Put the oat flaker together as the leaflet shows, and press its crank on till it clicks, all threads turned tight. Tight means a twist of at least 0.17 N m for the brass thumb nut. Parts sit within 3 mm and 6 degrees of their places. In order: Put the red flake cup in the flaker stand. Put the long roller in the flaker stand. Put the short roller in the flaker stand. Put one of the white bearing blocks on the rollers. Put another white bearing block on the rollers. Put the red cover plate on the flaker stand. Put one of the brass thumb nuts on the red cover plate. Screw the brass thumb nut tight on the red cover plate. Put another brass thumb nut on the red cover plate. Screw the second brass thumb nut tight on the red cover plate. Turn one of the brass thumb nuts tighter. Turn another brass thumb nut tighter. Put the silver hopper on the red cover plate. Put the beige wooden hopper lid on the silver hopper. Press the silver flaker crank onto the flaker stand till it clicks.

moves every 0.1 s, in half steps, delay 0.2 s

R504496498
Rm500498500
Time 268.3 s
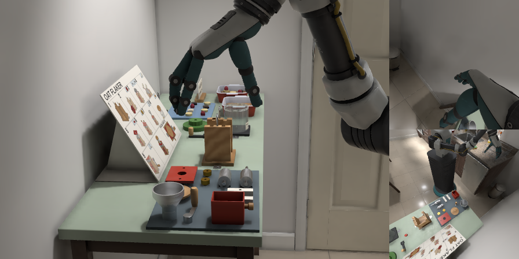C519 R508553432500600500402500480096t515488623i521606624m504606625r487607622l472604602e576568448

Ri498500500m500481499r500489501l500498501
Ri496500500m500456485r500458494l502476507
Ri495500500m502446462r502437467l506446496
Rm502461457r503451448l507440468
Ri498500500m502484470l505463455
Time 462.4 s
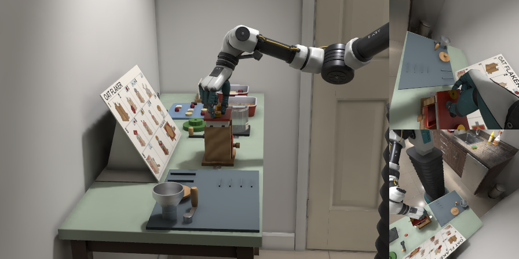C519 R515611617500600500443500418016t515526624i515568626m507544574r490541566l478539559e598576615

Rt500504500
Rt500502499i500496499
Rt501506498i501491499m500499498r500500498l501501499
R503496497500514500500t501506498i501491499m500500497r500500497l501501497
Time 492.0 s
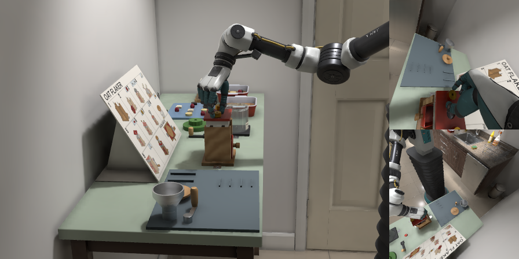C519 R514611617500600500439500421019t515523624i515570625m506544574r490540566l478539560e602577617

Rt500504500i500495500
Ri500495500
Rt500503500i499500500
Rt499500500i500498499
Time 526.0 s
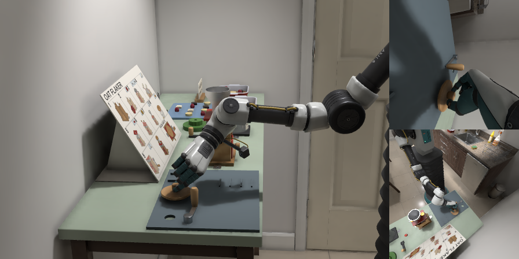C519 R485643555429571504494500400010t515529624i515563626m506544574r490540566l479539559e597600570

Rt501515495i502484494r500500497
Rt501515495i502486495m500500497r500500497l501500497
Rt501515495i502485495m500500497r500500497
Rm500500497r500500497l501501497
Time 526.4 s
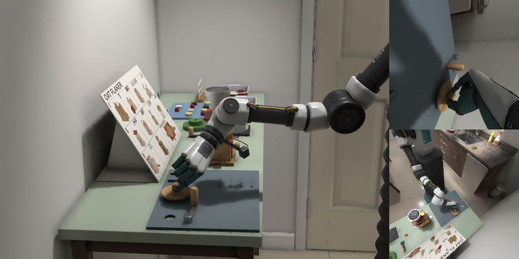C519 R485643555429571504494500400008t515530624i515561625m506544572r490540564l479539558e597600570

Rm500500497r500500497
hold
Rt501515496m500500497r500501497l500500498
R503484500
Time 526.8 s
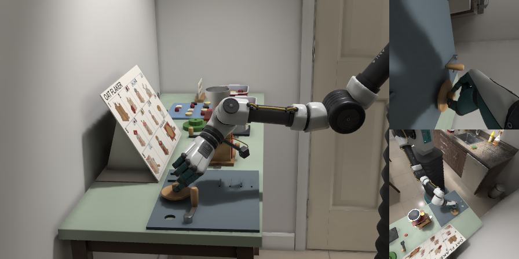C519 R485643555429571504494500400007t515530624i515561625m507544568r491540560l479540554e597600570

R503462500m500500497l500500498
R508434499
R517410502m500501498r499501499l500501499
R522396514501506498500
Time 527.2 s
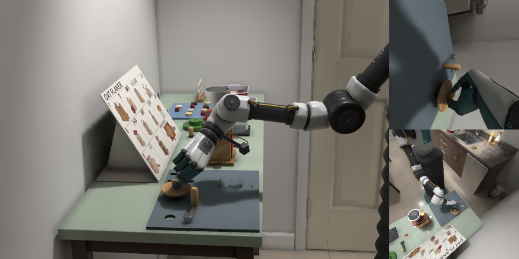C519 R485639556429571504494500400007t515530624i515561625m507544565r491541558l479540552e597600571

R523392531502512494500
R522396548504520490500r500501499l500501499
R520400562505524488500
R522408569506528487500
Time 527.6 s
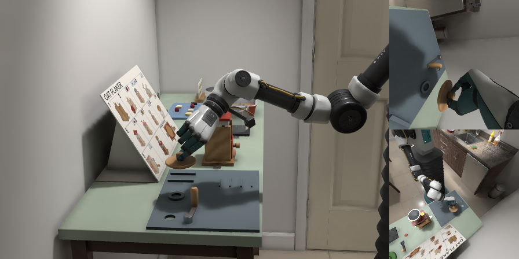C519 R489619560431572508489501401008t515530624i515561625m507545563r490541557l479541551e599601574

R525412572506530490500
R528416575506532490500
R528416578505534491500
R529422579507538492500
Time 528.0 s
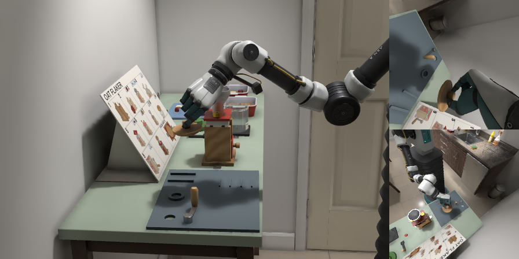C519 R494600576441577525468507405008t515530624i515561625m507545563r490542556l478542551e597597585

R531426580505540494500
R532436579505540497500
R534440580506540500500
R535452576504540501500
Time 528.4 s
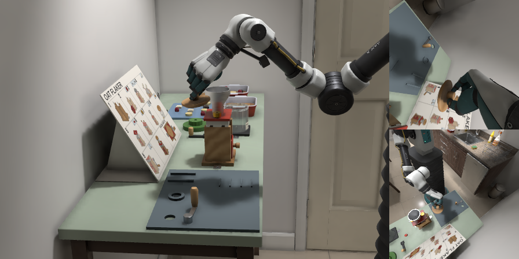C519 R501586593454578542445511417008t515530624i515561625m507545563r490542556l478542551e597591594

R536460574505540504500
R536472571505540507500
R534482570504538511500
R536498566502538513500
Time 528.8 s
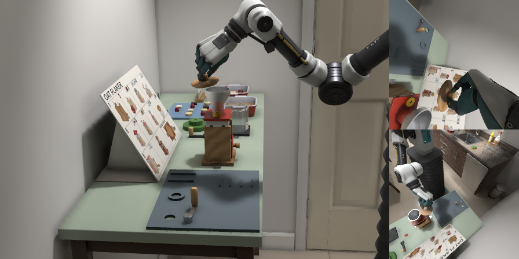C519 R507579607464576553427512433008t515530624i515561625m507545563r490542556l478542551e599589602

R535512563502536515500
R532524552502530515500
R525530538502522515500
R516526522502514510500
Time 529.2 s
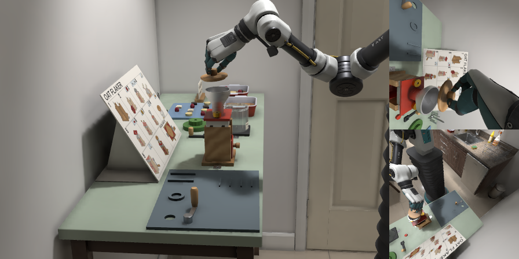C519 R514580621472573562412505454008t515530624i515561625m507545563r490542556l478542551e610586614

R506514508
hold
R498498496500500500500
hold
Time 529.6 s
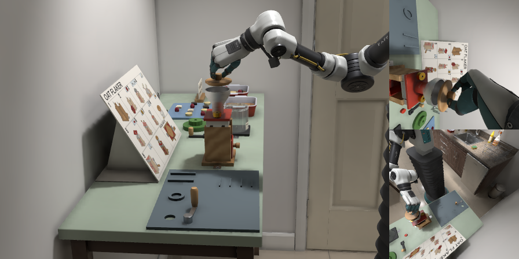C519 R517585626473571565408500461008t515530624i515561625m507545563r490542556l478542551e619585620

R500498497
R498510499499502502500
R495524496
R495530496497500500500
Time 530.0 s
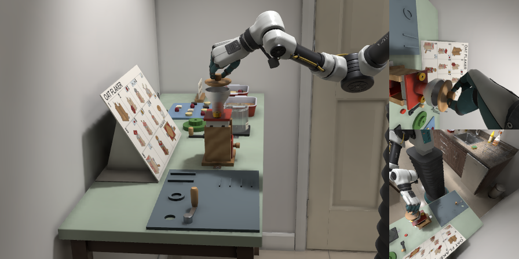C519 R516585625473571565408500461008t515530624i515561625m507545563r490542556l478542551e619585620

R498522496
R501510498
hold
hold
